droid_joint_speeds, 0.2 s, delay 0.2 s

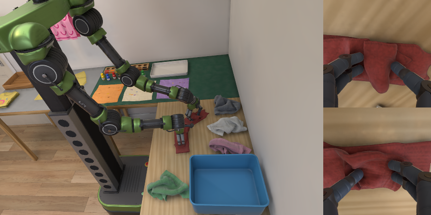R joints -13 13 66 40 -77 89, 516 -50 21, 0 -2 -100, 10 -99 2, 43, tips 0 -32 146, 12 26 147, -12 31 147. L joints -15 19 59 -36 -57 -113, 600 141 20, -2 -1 -100, 79 61 -2, 45, tips 0 32 146, 12 -30 147, -12 -30 147. Torso joints 758. Base. Camera 651 -893 1062, -18 73 -66, 98 9 -17

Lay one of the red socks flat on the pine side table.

[0.03, -0.02, 0.02, 0.00, -0.02, -0.02, 0.53, 0.000, -0.017, -0.002, 0.000, 0.005, 0.000, 0.000, 0.012, -0.001, 0.03, 0.03, -0.05, 0.00, 0.03, -0.02, 0.60, 0.000, -0.028, -0.001, 0.000, 0.014, 0.000, 0.000, 0.013, 0.000, 0.000, 0.000, 0.000, 0.00]
